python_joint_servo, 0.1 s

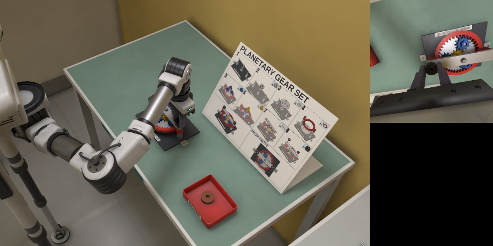R joints 73 100 -75 108 -76 101 -152, 675 -137 956, 0 0 -100, -18 98 0, 28. Torso joints 551. Base. Camera 311 -909 1932, 29 59 -76, 90 -44 0
arm.servo_j([1.273, 1.747, -1.311, 1.892, -1.320, 1.755, -2.655])
arm.gripper.move(0.028)
torso.move(0.551)
base.move(0.000, 0.000, 0.000)

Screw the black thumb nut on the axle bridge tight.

arm.servo_j([1.277, 1.764, -1.323, 1.893, -1.308, 1.738, -2.468])
arm.gripper.move(0.000)
